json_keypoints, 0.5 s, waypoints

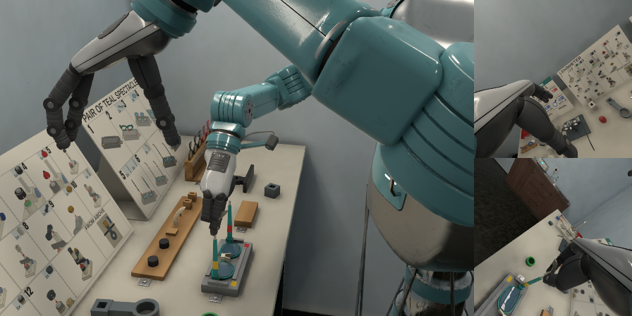R 446 49 905, 11 5 -99, 20 98 7, 0, tips 15 38 124, 16 55 126, 6 45 64. L 529 294 1177, 0 0 -100, -100 0 0, 96, tips 15 12 123, 21 -106 124, 4 -106 125. Base. Camera 383 766 1361, 3 -91 -41, -100 -4 1
{"right": {"points": [433.5, 42.9, 1024.6, 444.5, 39.4, 904.8, 448.5, 59.0, 906.2], "thumb": [15.0, 37.7, 124.4], "index": [16.4, 54.5, 125.5], "middle": [6.2, 44.7, 63.6]}, "left": {"points": [529.4, 294.2, 1297.4, 471.4, 294.1, 1177.4, 587.4, 294.3, 1177.4], "thumb": [15.2, 12.0, 123.1], "index": [21.2, -105.7, 124.2], "middle": [4.1, -106.2, 125.3]}, "base": [0.0, 0.0, 0.000]}

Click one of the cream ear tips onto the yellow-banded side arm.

{"right": {"points": [433.0, 43.2, 1013.7, 444.2, 39.6, 893.9, 448.2, 59.1, 895.3], "thumb": [16.0, 48.2, 120.4], "index": [17.3, 44.8, 122.2], "middle": [6.2, 44.6, 63.4]}, "base": [0.1, 0.1, 0.000]}
